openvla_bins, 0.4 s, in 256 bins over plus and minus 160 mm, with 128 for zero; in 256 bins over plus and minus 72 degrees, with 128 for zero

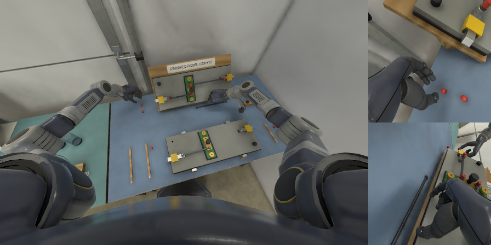R 189 -148 828, -14 -9 99, -97 22 -12, 49, tips 15 3 125, 15 91 125, 6 44 74, -10 40 66, -21 39 60. L -296 -147 789, 5 43 90, -48 80 -36, 24, tips 15 -27 125, 24 -66 125, 6 -66 125, -10 -40 66, -21 -39 60. Base. Head 0 60. Camera 692, 0 -50 -87

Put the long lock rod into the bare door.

128 128 128 128 128 128 130 128 128 128 128 128 128 128 128 128 128 128 128 128 128 128 126 136 150 127 128 130 65 128 128 128 128 128 128 128 128 128 128 128 128 128 128 128 128 128 128 128 128
